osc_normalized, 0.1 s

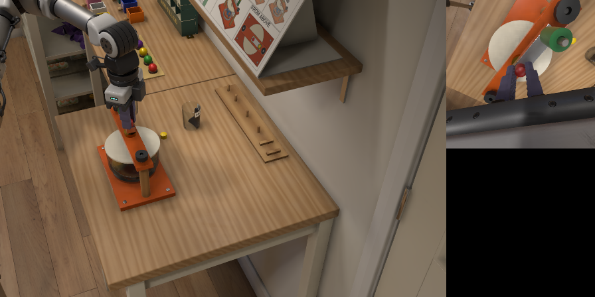R 565 6 170, 0 0 -100, 63 77 0, 17. Base. Camera 344 -1037 1028, 30 68 -67, 92 -40 2

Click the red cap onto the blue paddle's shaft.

[0.001, -0.001, -0.016, 0.000, 0.000, 0.000, 1.00, 0.000, 0.000, 0.000]
